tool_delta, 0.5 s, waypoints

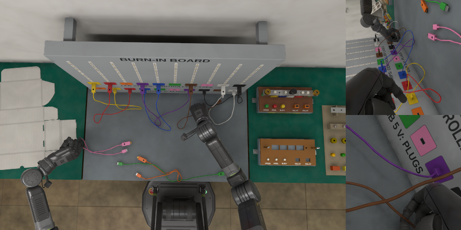R 133 1256 170, 20 98 8, -39 0 92, 0, tips 16 42 107, 19 51 108, 7 45 63, -10 43 56, -22 42 51. L -421 1113 34, 1 59 81, -100 1 1, 17, tips 15 -24 124, 15 -69 125, 6 -43 74, -10 -40 66, -21 -39 60. Base. Camera 1275, 1 99 13, 100 -1 0

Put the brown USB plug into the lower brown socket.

R529435455500500500500t505519487i504483487m500500500r500500500l500500500 L500500499500500500499t500500500i500500500m500500500r500500500l500500500
